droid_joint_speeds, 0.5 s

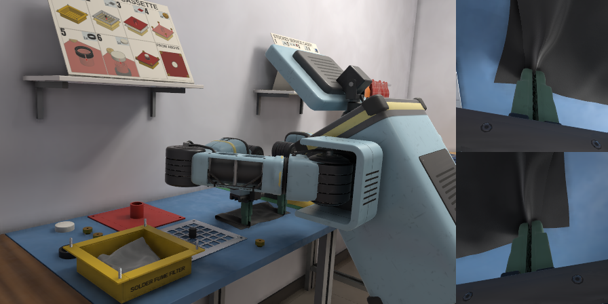R joints 126 30 -95 120 -89 86 -85, 413 -85 18, -1 -1 -100, -9 -100 1, 2. L joints 124 31 -92 118 89 -88 82, 427 95 18, 0 0 -100, -8 -100 0, 2. Torso joints 303. Base. Camera -293 997 410, 66 -74 -15, -74 -67 4

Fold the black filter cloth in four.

[0.00, -0.01, -0.01, 0.00, -0.02, -0.01, 0.01, 1.00, 0.03, -0.01, -0.03, -0.01, 0.01, 0.03, -0.01, 1.00, 0.001, 0.000, 0.000, 0.000]
